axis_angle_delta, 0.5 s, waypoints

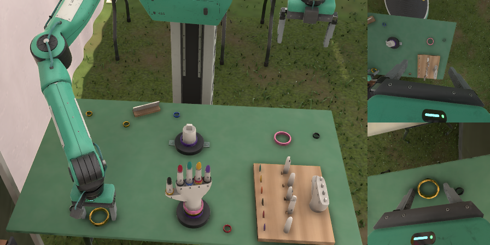R 749 -150 17, 0 0 -100, 9 -100 0, 77. L 380 362 417, 0 0 -100, 0 100 0, 110. Base. Camera 1388 207 1094, -69 -12 -71, -16 99 -1

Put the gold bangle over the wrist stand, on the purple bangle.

right position: -0.1 0.1 0.0; rotation: 0.23 -0.61 0.76 0.1; gripper: 5.1
left position: 0.0 0.0 0.0
base: 0.0 0.0 0.0
